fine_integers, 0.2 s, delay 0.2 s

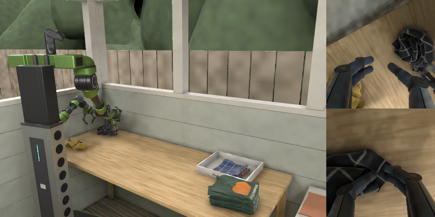R 672 9 817, 0 -2 -100, -28 -96 2, 15, tips 0 -17 145, 12 14 146, -12 17 146. L 571 195 937, 8 2 -100, 70 -71 4, 30, tips 0 24 145, 12 -23 147, -12 -23 146. Base. Camera -1322 -1397 1659, 88 40 -25, 40 -91 -2
67158,906,81728,30860,-4434,-11,1525,0,-1676,14515,1151,1446,14646,-1152,1673,14637,57070,19486,93686,28960,11825,1340,2950,0,2375,14544,1151,-2288,14708,-1152,-2283,14635,0,0,0

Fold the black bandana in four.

66883,511,81313,30787,-4422,-84,244,0,-982,14592,1151,650,14670,-1151,1057,14638,57088,19475,93673,28964,11826,1336,2977,0,2402,14550,1152,-2366,14692,-1152,-2294,14629,-6,-1,0
